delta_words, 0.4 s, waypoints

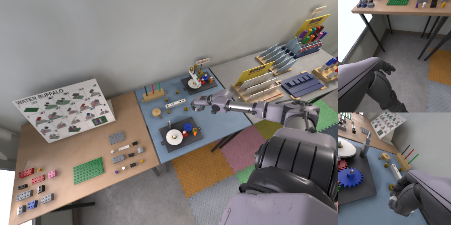R 184 800 485, -4 100 3, -89 -5 45, 8, tips 16 37 122, 22 59 124, 5 61 124, -12 42 56, -28 39 51. L -107 804 -346, 54 84 2, 78 -49 -38, 96, tips 15 12 123, 26 -105 124, 5 -106 125, -16 -106 122, -40 -102 103. Base. Head -53 60. Camera 856, 0 87 50, 100 0 0

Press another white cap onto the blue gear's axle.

R left 40 up 16 near 76 cw 12 close 8t501510497i500495499m500495498r500501499l500501499 L right 0 B500500500
